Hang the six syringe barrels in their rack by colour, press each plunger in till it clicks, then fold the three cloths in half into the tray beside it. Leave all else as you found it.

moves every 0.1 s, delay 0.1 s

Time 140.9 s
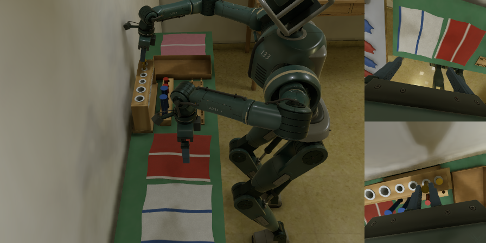C544 R446744610479598501504500600018e522700647 L494725457500600501504499600110e561665422

R500506500
R500506500
R500506500
R500506500
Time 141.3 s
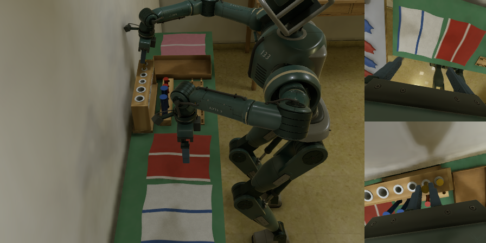C544 R446747610479598501504500600018e522701647 L494725457500600501504499600110e561665422

R500505500
R500506500
R500506500
R500506500
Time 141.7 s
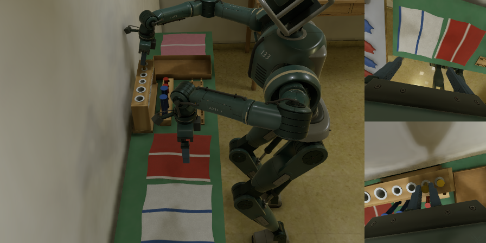C544 R446749610479598501504500600018e522702647 L494725457500600501504499600110e561665422

R500506500
R500506500
R500506500
R500506500
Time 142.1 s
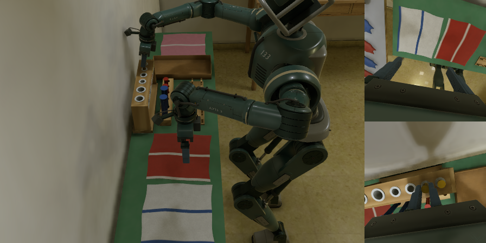C544 R446752610479598501504500600018e522703647 L494725457500600501504499600110e561665422

R500506500
R500505500
R500505500
R500507500
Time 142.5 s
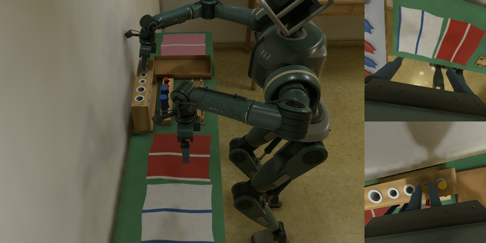C544 R446754610479598501504500600018e523704647 L494725457500600501504499600110e561665422

R500500500
hold
hold
hold
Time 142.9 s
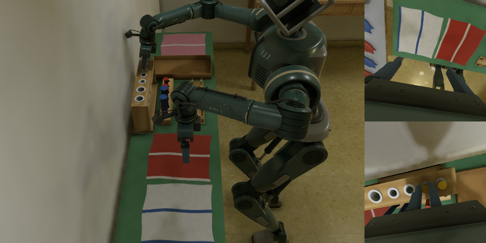C544 R446754610479598501504500600018e523704647 L494725457500600501504499600110e561665422

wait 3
R500501500
R500502500
R500503500
R500504500
R500505500
R500506500
R500507500
R500508500
R500509501
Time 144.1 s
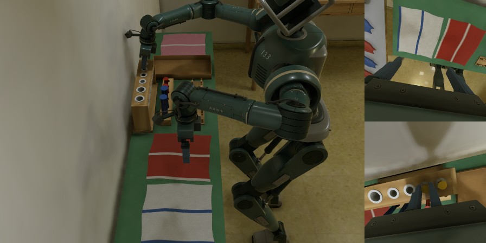C544 R446754610479598501504500600018e523704647 L494725457500600501504499600110e561665422

R500509500
R501510500
R501511500
R501512501
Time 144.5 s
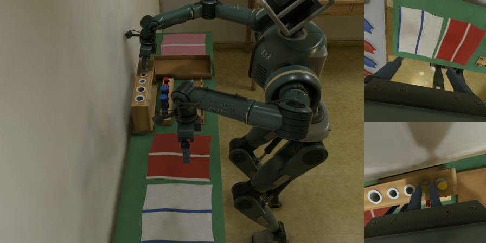C544 R446754610478598501504500600018e523704647 L495725457500600501504499600110e561665422

R501513501
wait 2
R501510500
R501507500
R501504500
R501501501
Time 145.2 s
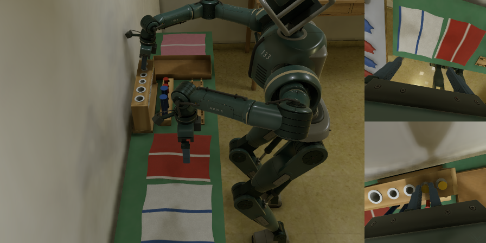C544 R446754610478598501504500600018e523704647 L494725457500600501504499600110e561665422

R500499501
R500497500
hold
hold
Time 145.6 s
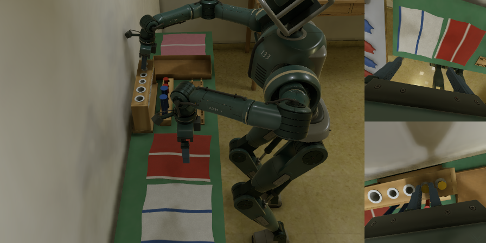C544 R446753610479598501504500600018e523704647 L494725457500600501504499600110e561665422

hold
R500500500500500500513
hold
hold
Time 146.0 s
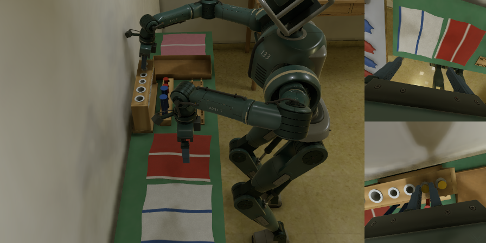C544 R446753610479598501504500600023e523704647 L494725457500600501504499600110e561665422

hold
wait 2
R502496500
R504491500
R510486499
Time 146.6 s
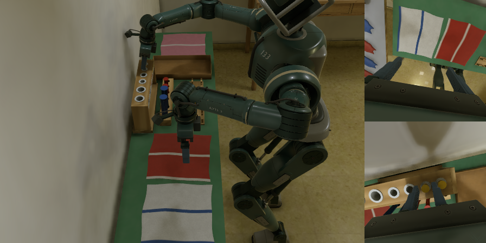C544 R447752610479598501504500600031e523703648 L494725457500600501504499600110e561665422

R517485497500500500503
R526490494
R533497492
R535503491
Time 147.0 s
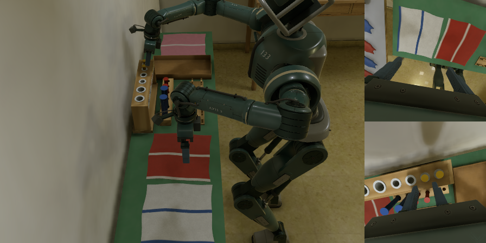C544 R453747609479598501504500600034e526702652 L494725457500600501504499600110e561665422

R534508491
R529518493
R521526495500499499503
R511529497
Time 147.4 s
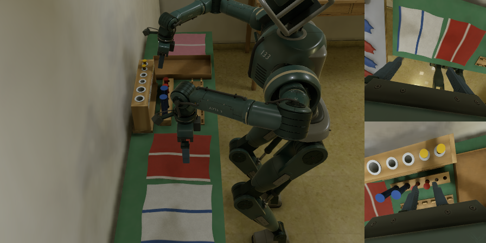C544 R467751606479598501504500600034e532704658 L494725457500600501504499600110e561665422

R505527499500500500500
R501520499
R500513500
R500507500
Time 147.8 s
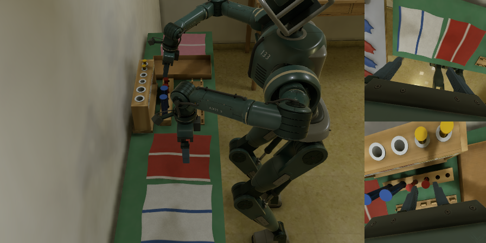C544 R470762605479598501503500600037e533708659 L494725457500600501504499600110e561665422

R500503500
hold
hold
R500502500
R499506500
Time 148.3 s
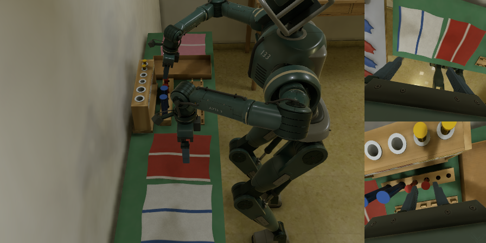C544 R470763605479598501503500600037e534709659 L494725457500600501504499600110e561665422

R499509500
R499511500500500499500
R500511500501501499500
R500511499
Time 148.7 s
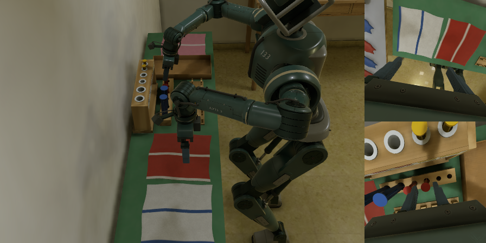C544 R470767605480598501503500600037e533710658 L494725457500600501504499600110e561665422

R499508500
R499506500
hold
hold
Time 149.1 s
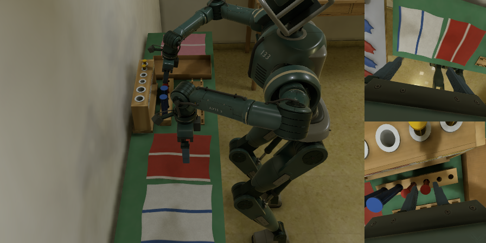C544 R470770605480598502504499600037e533711658 L494725457500600501504499600110e561665422

hold
R500500500500500500492
hold
R500500500500500500492
R500500500500500500492
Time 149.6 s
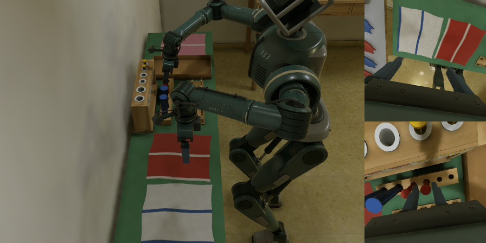C544 R470770605480598502504499600029e533712658 L494725457500600501504499600110e561665422

hold
R500500500500500500492
hold
R500500500500500500492
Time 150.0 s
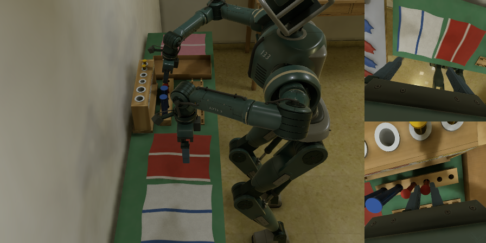C544 R470770605480598502504499600023e533712658 L494725457500600501504499600110e561665422

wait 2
R500496500
R500492500
R500486500
R500481501
R500475501
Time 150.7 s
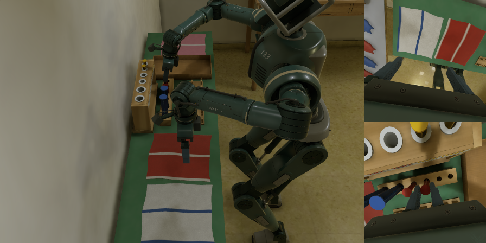C544 R470766605480598502504499600023e533709658 L494725457500600501504499600110e561665422

R500470500
R500466500
R500463500
R501462500
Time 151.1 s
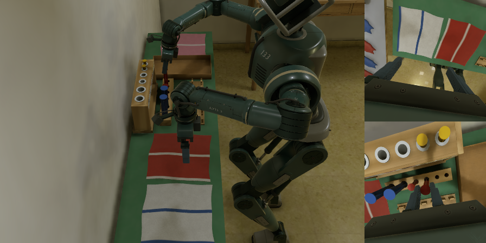C544 R470753605480598502504499600023e532704658 L494725457500600501504499600110e561665422

R500462500
R498462500
R495463499e495480494
R490465497e492482491
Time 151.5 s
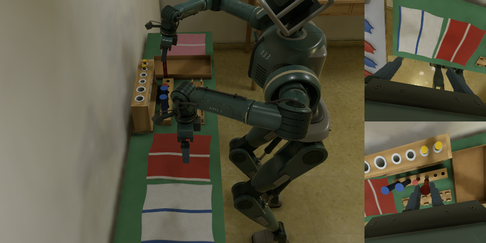C544 R469739605480598502504499600023e531699658 L494725457500600501504499600110e561665422

R484468496e489484487
R475476494
R468486493500500501500
R464493492499500501500
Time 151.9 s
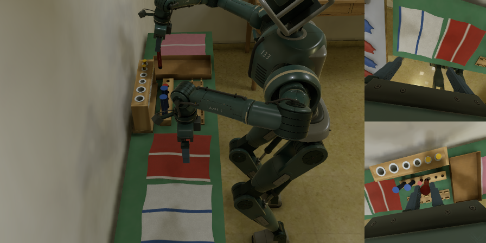C544 R463726603480598501504499600023e527692652 L494725457500600501504499600110e561665422

R465498493
R471504494
R478508495
R487510497
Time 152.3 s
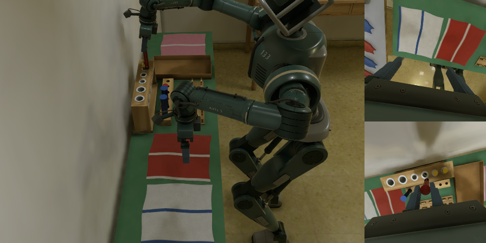C544 R449724599480598500504500600023e519691641 L494725457500600501504499600110e561665422

R494509499
R499506500
hold
hold
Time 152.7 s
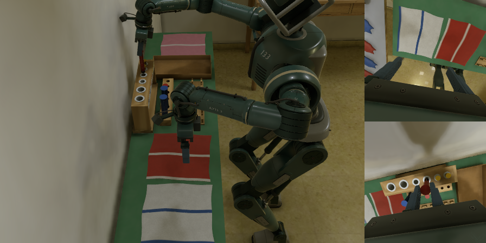C544 R446728599479598501504500600023e518692639 L494725457500600501504499600110e561665422

hold
R500501500
R500502500
R499504500
R499504501
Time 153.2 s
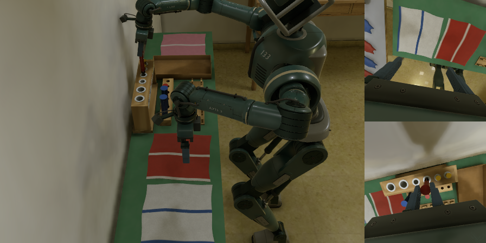C544 R446729599479598501504500600023e518692639 L494725457500600501504499600110e561665422

R500504501
R500504500
R500505500
R500505500
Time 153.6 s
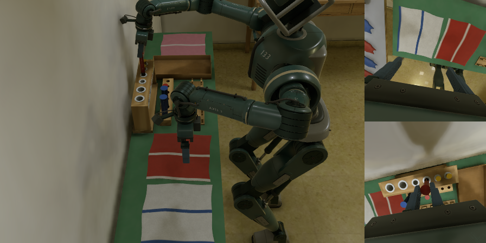C544 R446731599479598501504500600023e518693639 L494725457500600501504499600110e561665422

R500505500
R500506500
R500506500
R500506500
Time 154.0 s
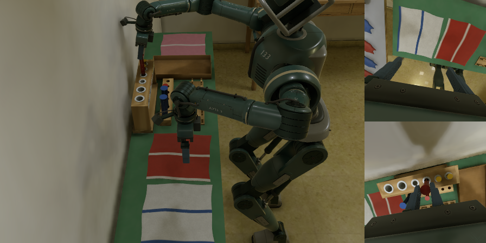C544 R446733599479598501504500600023e518695639 L494725457500600501504499600110e561665422

R500506500
R500506500
R500505500
R500505500
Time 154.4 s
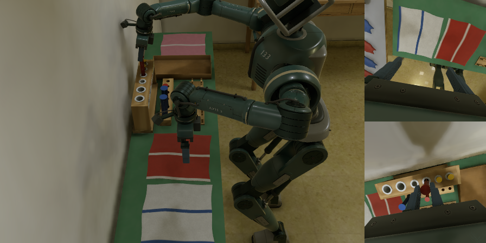C544 R446735599479598501504500600023e518695640 L494725457500600501504499600110e561665422

R500506500
R500506499
R500506499
R500506500
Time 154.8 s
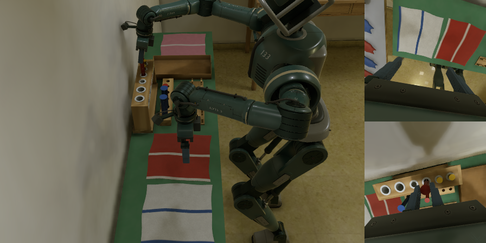C544 R446738599479598501504500600023e518697640 L494725457500600501504499600110e561665422

R500506500
R500505500
R500505500
R500506501
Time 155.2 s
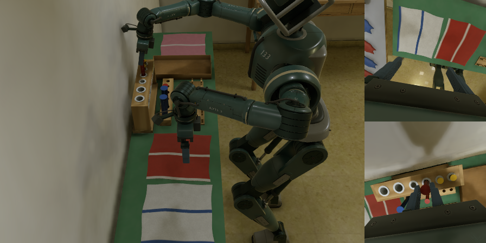C544 R446740599479598501504500600023e518698640 L494725457500600501504499600110e561665422

R500506500
R500506500
R500505500
R500506500
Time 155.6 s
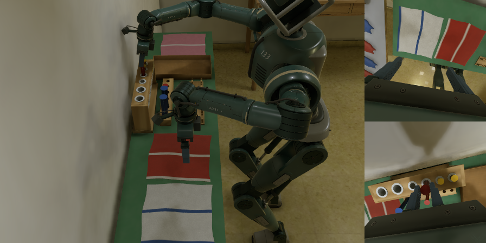C544 R446743599479598501504500600023e518699641 L494725457500600501504499600110e561665422

R500506500
R500506500
R500505500
R500506500
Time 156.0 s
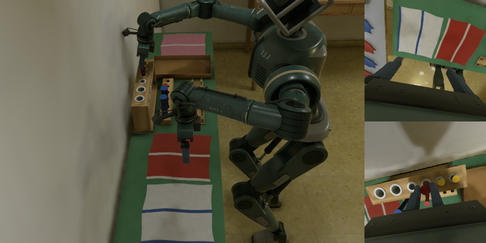C544 R445745599479598501504500600023e518700641 L494725457500600501504499600110e561665422

R500506500
R500506500
R500506500
R500506500
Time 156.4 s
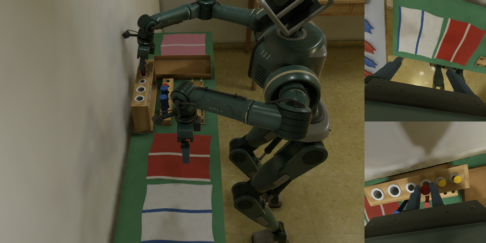C544 R446748599479598501504500600023e519701641 L494725457500600501504499600110e561665422

R500505500
R500505500
R500506500
R500506500
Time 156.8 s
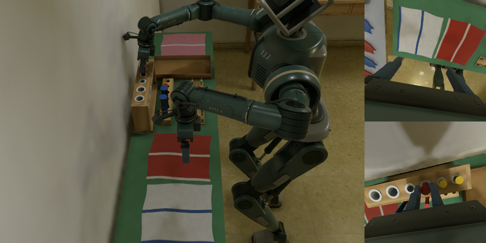C544 R446750599479598501504500600023e519702641 L494725457500600501504499600110e561665422

R500506500
R500506500
R500506500
R500505500
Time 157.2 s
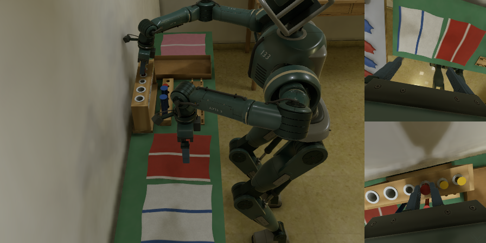C544 R445752599479598501504500600023e519703641 L494725457500600501504499600110e561665422

R500505500
R500505500
R500506500
R500508500
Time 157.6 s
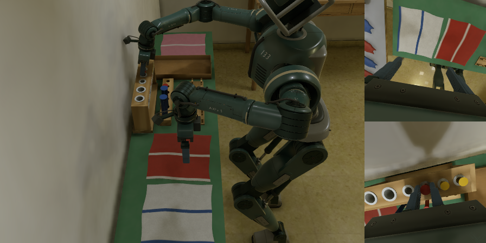C544 R446754599479598501504500600023e519704641 L494725457500600501504499600110e561665422

R500500500
hold
hold
hold
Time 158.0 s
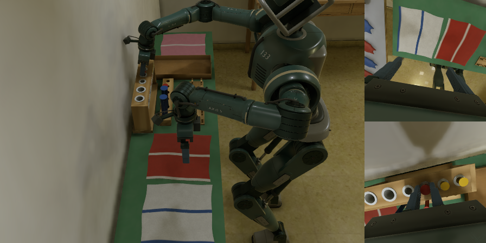C544 R445754599479598501504500600023e519704641 L494725457501600501504499600110e561665422

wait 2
R500500500
R500501500
R500502500
R500503500
hold
R500504500
R500505500
R500506500
R500507500
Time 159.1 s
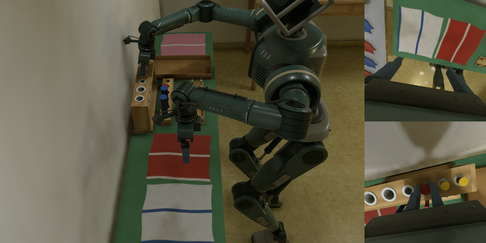C544 R446754599479598501504500600023e519704641 L494725457500600501504499600110e561665422

R500508500
R500509500
R500510500
R500511500
R500512500
R501513500
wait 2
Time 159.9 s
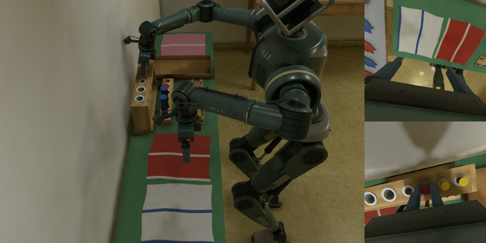C544 R445754599478598501504500600023e519705641 L495725457500600501504499600110e561665422

R500510501
R500507501
R500504500
R501501500
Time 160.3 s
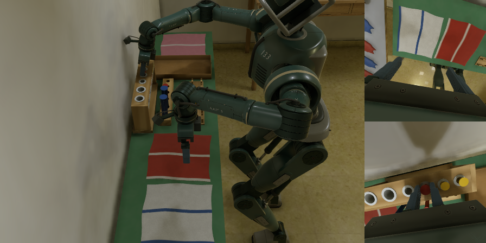C544 R445754599478598501504500600023e519705641 L494725457500600501504499600110e561665422

R501499500
R500497500
hold
hold
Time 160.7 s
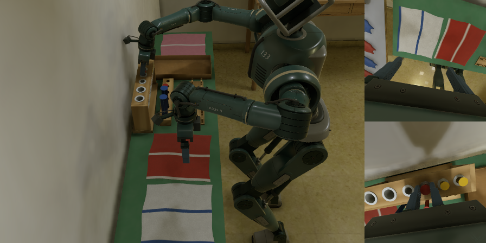C544 R445754599479598501504500600023e519704641 L494725457500600501504499600110e561665422

R500499500
hold
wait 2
R501500500500500500513
hold
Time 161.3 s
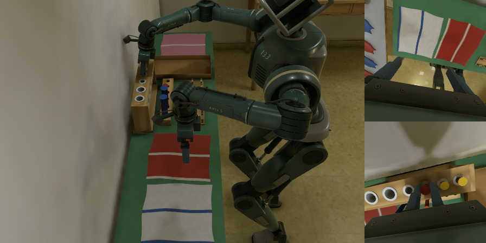C544 R445753599479598501504500600023e519704641 L494725457500600501504499600110e561665422

hold
hold
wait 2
R501496500
R504491500
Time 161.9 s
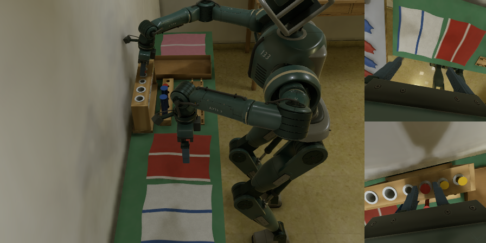C544 R446753599479598501504500600036e519704641 L494725457500600501504499600110e561665422

R510487498
R517486496
R525490493
R532496491
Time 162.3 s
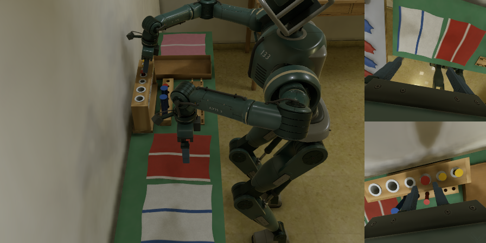C544 R453748597479598501504500600036e521702645 L494725457500600501504499600110e561665422

R535503490
R534509490500499499500
R528518492
R521527494
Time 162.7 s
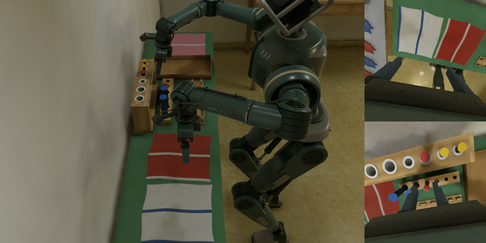C544 R466751594479598501503500600036e525704651 L494725457500600501504499600110e561665422

R511529497
R504527498
R501520499
R500514500
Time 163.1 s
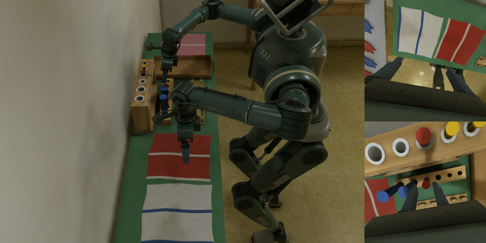C544 R469762593479598501503500600036e527708652 L494725457500600501504499600110e561665422

hold
R500502500
hold
hold
R500503500
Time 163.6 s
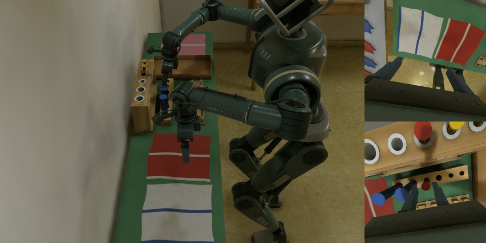C544 R469764593479598501503500600036e527709652 L494725457500600501504499600110e561665422

R499506500
R499508500
R500510500
R501511500
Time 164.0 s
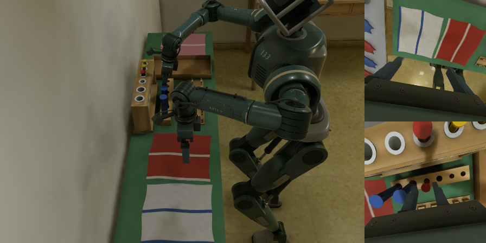C544 R469767593479598501503500600036e527710652 L494725457500600501504499600110e561665422

R500511500
R499508500501500501500
R500506500
R501503500500500500500
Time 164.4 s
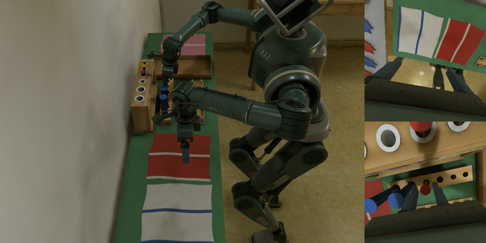C544 R469770593479598501503499600036e527712651 L494725457500600501504499600110e561665422

hold
hold
R500500500500500500492
hold
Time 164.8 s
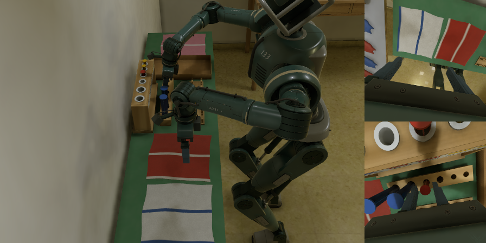C544 R469771593479598501503499600036e527712651 L494725457500600501504499600110e561665422

R500500500500500500492
R500500500500500500492
R500499500500500500492
hold
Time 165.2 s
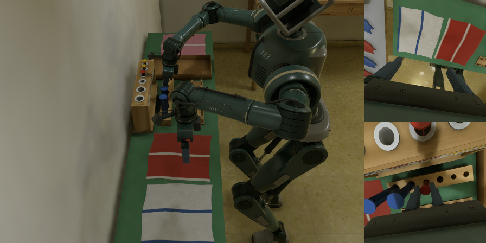C544 R469771593479598501503499600023e527712651 L494725457500600501504499600110e561665422

R499500500500500500492
hold
hold
hold
R501496500
